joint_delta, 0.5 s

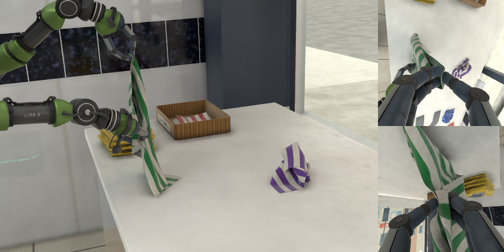R joints -10 -5 87 -11 -18 -106, 584 -64 169, 49 63 -60, -80 60 -4, 0, tips 0 -12 146, 12 2 148, -12 4 146. L joints -29 11 117 -29 -67 -153, 599 25 410, 44 -2 -90, 90 3 44, 0, tips 0 7 146, 12 -4 145, -12 -5 148. Torso joints 841. Base. Camera 287 -1438 644, 31 90 -30, 94 -34 -5

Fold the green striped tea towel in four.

R528441654505410365500t500526487i500478488m500482490 L514458537496519496500t500487494i500507497m500512494 B500500500
